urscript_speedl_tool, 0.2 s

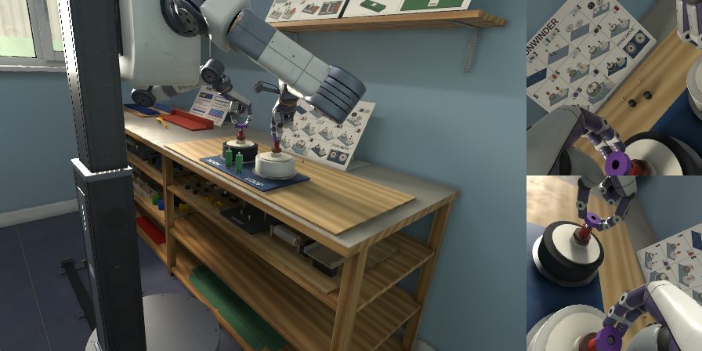R 63 250 1119, -1 100 0, -11 0 99, 23, tips 14 28 124, 24 66 125, 6 65 125, -9 41 58, -21 40 52. L -75 245 1278, 1 100 2, -91 2 -42, 22, tips 16 -29 124, 24 -66 125, 6 -67 125, -10 -43 56, -22 -42 51. Base. Camera 1208, 2 33 94, 100 -5 0

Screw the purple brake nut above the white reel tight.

speedl(in_tool([-0.003, -0.001, 0.000, -0.01, -0.04, 1.97]), a=5) # right
rq_move(230) # right
set_thumb([-0.014, -0.066, 0.015]) # right
set_index([0.006, 0.044, 0.011]) # right
set_middle([0.000, 0.027, 0.011]) # right
set_ring([0.000, 0.000, 0.000]) # right
set_little([-0.002, -0.006, 0.006]) # right
speedl(in_tool([0.000, 0.000, 0.000, 0.00, 0.00, 0.00]), a=5) # left
rq_move(234) # left
set_thumb([0.000, 0.000, 0.000]) # left
set_index([0.000, 0.000, 0.000]) # left
set_middle([0.000, 0.000, 0.000]) # left
set_ring([0.000, 0.000, 0.000]) # left
set_little([0.000, 0.000, 0.000]) # left
set_base([0.000, 0.000, 0.00])
